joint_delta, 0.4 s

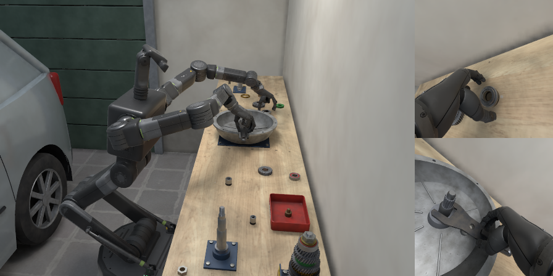R joints 114 -12 -93 76 -112 81 -97, 497 206 85, 1 1 -100, 99 16 1, 31, tips 14 24 124, 23 71 125, 5 70 125, -10 43 56, -22 42 51. L joints -44 113 40 67 89 -48 33, 569 629 35, 0 1 -100, -85 -53 0, 81, tips 15 1 124, 23 -94 125, 6 -95 125, -10 -40 66, -22 -39 59. Torso joints 184. Base. Camera 713 -1413 845, -22 87 -44, 97 24 -1

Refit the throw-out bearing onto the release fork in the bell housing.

R485500492506485495510485t507545478i498474491m500476489r500499500l500500500 L483500495501498520509499t500500500i500500500m500500500r500500500l500500500 B500500500
